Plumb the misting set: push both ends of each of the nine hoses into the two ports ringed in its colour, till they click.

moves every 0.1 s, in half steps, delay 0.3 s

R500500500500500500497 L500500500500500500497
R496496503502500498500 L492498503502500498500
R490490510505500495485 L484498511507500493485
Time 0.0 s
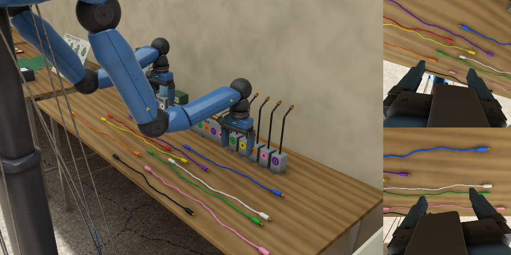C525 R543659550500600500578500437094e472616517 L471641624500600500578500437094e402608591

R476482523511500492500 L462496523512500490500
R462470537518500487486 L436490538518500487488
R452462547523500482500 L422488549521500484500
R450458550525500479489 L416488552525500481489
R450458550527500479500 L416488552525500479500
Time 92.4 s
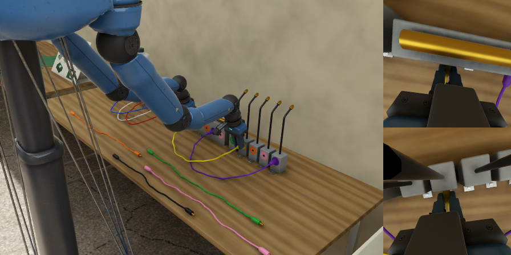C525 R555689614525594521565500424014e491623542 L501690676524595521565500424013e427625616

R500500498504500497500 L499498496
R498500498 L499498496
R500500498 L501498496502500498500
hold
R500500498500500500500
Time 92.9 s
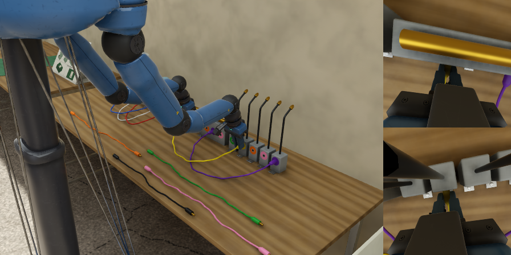C525 R555689614526594522565500424014e489627539 L501690676525594522565500424013e424628613

R500500498500500500514 L499498496500502500514
hold
R497500496
hold
hold
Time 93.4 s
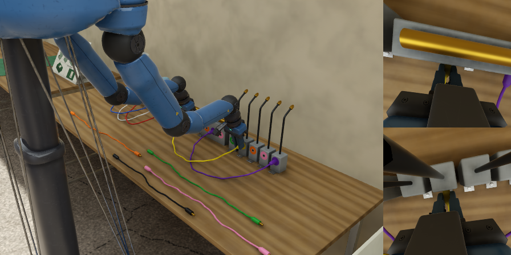C525 R555689614526594523565500424014e488627539 L501690676525594523565501424013e424628613

hold
hold
hold
hold
hold
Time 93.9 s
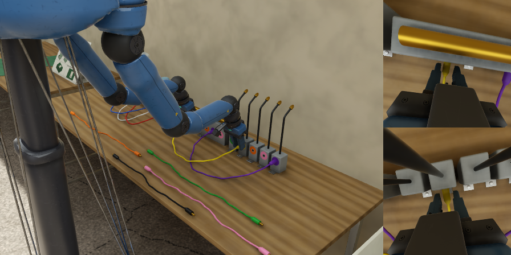C525 R555689613526594523565500424028e488627539 L501689675526594522564501423027e424628612

R493478493 L493478495
R487456484500502500500 L485456486500498498500
R484448456500512500500 L472448471500488498500
R484450426500522500500 L459450455500478500500
R489466404502530498500 L453464445502472500500
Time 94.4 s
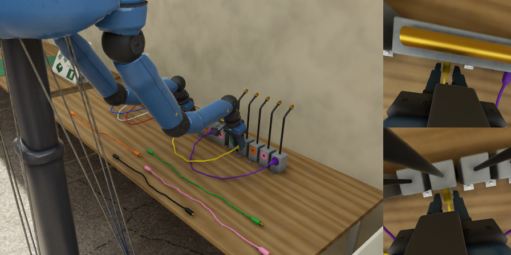C525 R554686612526594522565500424028e487628537 L500686675526594522564501424027e422630611

R495482393502536498500 L451482444504466497500
R496490391502538498500 L451492444504464497500
R496492391500538498500 L451492444502464500500
R494494391500540498500 L451492444502464500500
R494492391499540496500 L451492444502464500500
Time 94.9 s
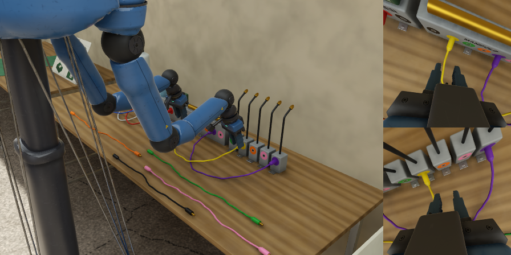C525 R551677589532593517544501410028e476637521 L488677662521593530581500442027e410637599

R494492389499538496500 L451492442502464500500
R494492389500538498500 L451492442502464500500
R494492389498538498500 L451492442504464499500
R494490391497538496500 L451490444504464499500
R494492391499538496500 L451492444502464500500
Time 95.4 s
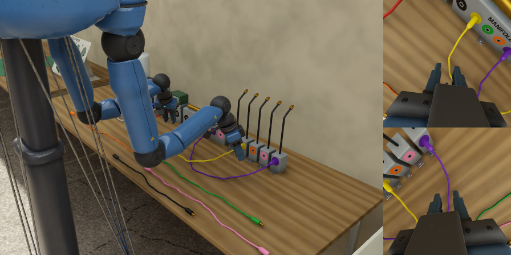C525 R549674556539592503505501400028e465641507 L474674644509592538597500476027e398641589

R495494393500538498500 L451494444502464500500
R498498401498538498500 L456498447500464502500
R502504408498538500500 L463506454500462502500
R510516423498538502500 L475516464498462500500
R517526438500536502500 L485526472496462499500
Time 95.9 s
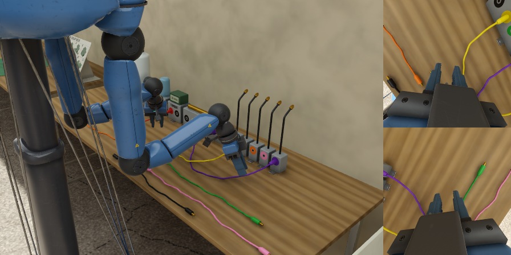C525 R548672527539591488469501405028e456641501 L460672628496591541599500510027e389641584

R524534451501534504500 L494536481494462499500
R525540459501532506500 L501540486493462497500
R526542463503532506500 L504540487493464497500
R526540465505530503500 L502540489495466497500
R521530472502524502500 L501532492495472497500
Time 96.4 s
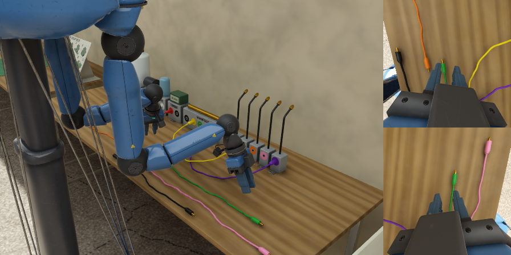C525 R553680510530593477439500421028e460641502 L457680621483592534589500546027e390641584

R513520481502516502500 L501520494497480496500
R506510491502508502500 L501510496500490498500
hold
hold
hold
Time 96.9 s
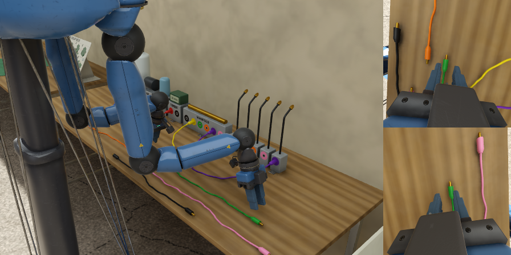C525 R558688503522594475425500434028e467641503 L457688619478594527576499564027e393641584

hold
R496514499498502500500 L498514500498500500500
R491530498 L498530500
R489540498500502498500 L498542500
R491544498500502498500 L498544500500498500500
R493538497 L500538500
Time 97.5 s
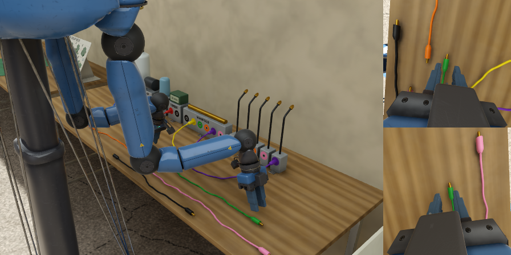C525 R557691503522594474424499435028e466641503 L457691619478594526576500565027e393641584

R498528498 L500528500
R500514500 L500514500
hold
R500500500
R498500500500500500472 L500498500500500500472
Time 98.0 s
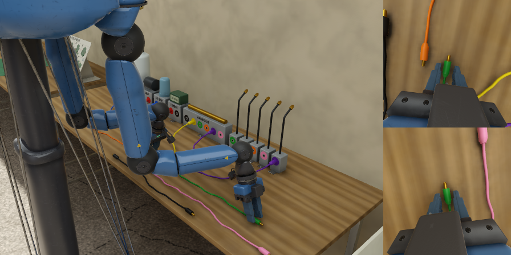C525 R556700503522594473424500436028e464641502 L457700619477594526576500565027e393641584

hold
hold
hold
hold
hold
hold
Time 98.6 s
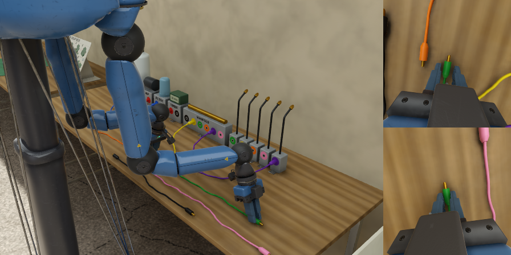C525 R556700503522594473424500436014e464641502 L457700619477594526576500565016e393641585

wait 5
R500484500500496500500 L502484500500508500500
R500466502498490498500 L504466499500516500500
R499448504498482498500 L506448499502526502500
R497434507498478498500 L508432501504534501500
R497426507497476496500 L508426501504536501500
